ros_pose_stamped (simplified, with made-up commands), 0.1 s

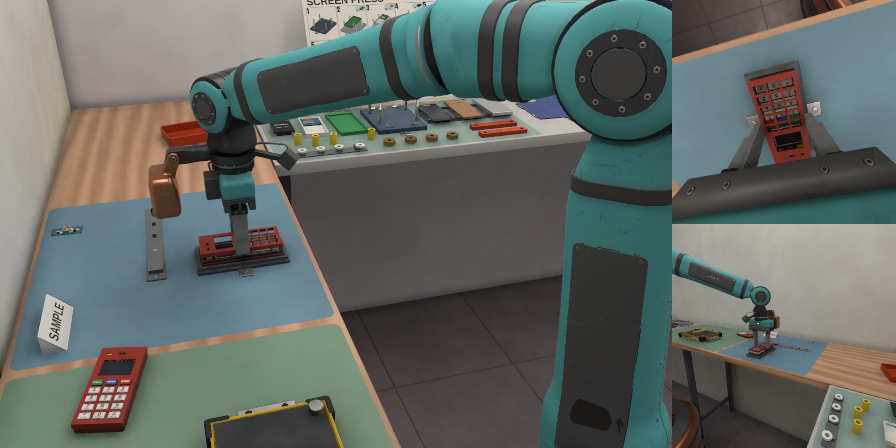R 577 -276 861, 0 0 -100, -43 90 0, 56. Camera 267 543 1372, 16 -86 -49, -98 -18 0
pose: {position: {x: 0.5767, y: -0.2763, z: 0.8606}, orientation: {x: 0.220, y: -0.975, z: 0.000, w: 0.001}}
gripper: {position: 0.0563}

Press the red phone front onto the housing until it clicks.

pose: {position: {x: 0.5769, y: -0.2762, z: 0.8545}, orientation: {x: 0.225, y: -0.974, z: -0.001, w: 0.002}}
gripper: {position: 0.0503}
